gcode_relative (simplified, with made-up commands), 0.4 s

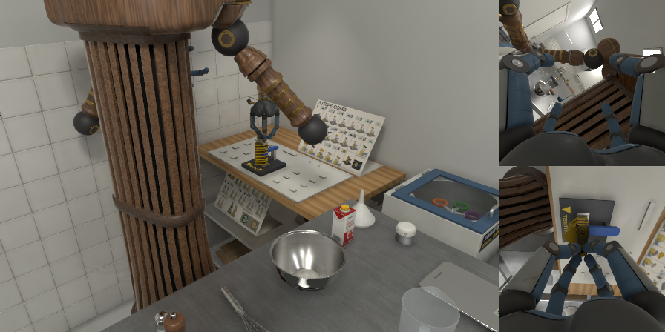R 450 -165 1050, 0 1 -100, 46 -89 -1, 16, tips 0 -16 179, 17 0 179, 0 20 181, -16 2 179. L 258 93 1385, -25 -92 30, 38 19 90, 138, tips 0 79 179, 78 0 179, 0 -79 179, -78 0 179. Base. Camera -1030 -999 1714, 76 48 -44, 52 -85 -2

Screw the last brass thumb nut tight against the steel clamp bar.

T1 G91 G1 X-0.2 Y0.5 Z0.4 A0.0 B0.4 C-27.2 S13.6
T1 M100 (index) -1.2 -0.4 -0.4
T1 M100 (middle) 0.0 -1.1 -0.9
T1 M100 (ring) -0.4 -2.5 0.6
T2 G91 G1 X-0.1 Y0.4 Z0.0 A0.0 B0.0 C0.0 S138.2
